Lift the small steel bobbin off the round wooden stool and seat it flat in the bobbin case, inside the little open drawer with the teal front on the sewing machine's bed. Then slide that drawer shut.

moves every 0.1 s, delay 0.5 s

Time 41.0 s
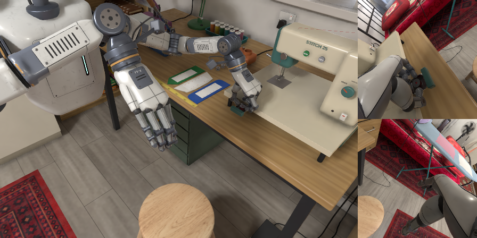C542 R487591351500600501567501425096t515488623i521606624m504606625r487607622l472604602e416559331 L555637420500600500434500575017t517476607i517432608m506456565r490458557l478459552e495609484

Ll500500501
Ll500499501
L500497500500499500500
L500493500l500499501
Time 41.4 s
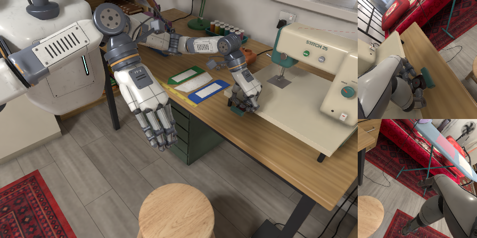C542 R487591351500600501567501425096t515488623i521606624m504606625r487607622l472604602e416559331 L555637420500600500434500575018t517476606i517430608m506457573r490461563l479462557e495609484

L498489498501499501500
L495488495
L488491491500500500500
L481496488
L479500487
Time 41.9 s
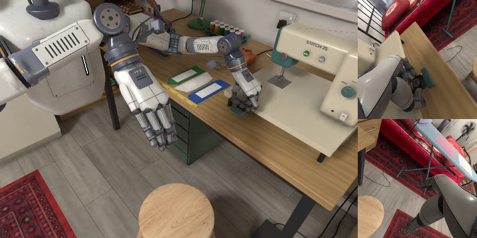C542 R487591351500600501567501425096t515488623i521606624m504606625r487607622l472604602e416559331 L555636420500600500433500575017t517476606i517431608m506456574r490460566l479461559e496609484

L482503486
L488508489
L493512493
L498512499
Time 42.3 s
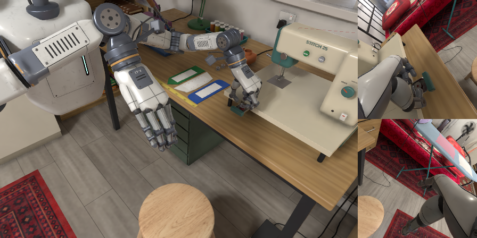C542 R487591351500600501567501425096t515488623i521606624m504606625r487607622l472604602e416559331 L553632418500600501433499574017t517476606i517431608m506456574r490460566l478461559e497607484

L503508503
L507504506
L509502508
L510500509
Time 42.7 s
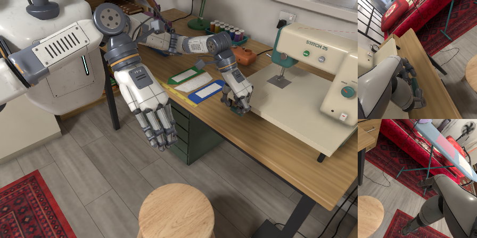C542 R487591351500600501567501425096t515488623i521606624m504606625r487607622l472604602e416559331 L545633413500600501433499574017t517476606i517431608m506456574r490460566l478461559e496609483

L510500509
L510500509
L509500509
L508500507
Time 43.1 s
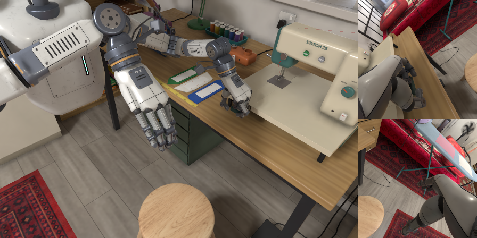C542 R487591351500600501567501425096t515488623i521606624m504606625r487607622l472604602e416559331 L546637414500600501433499574017t517476606i517431608m506456574r490460566l478461559e494611484

L507500506
L505500504
L503500503
L502500502
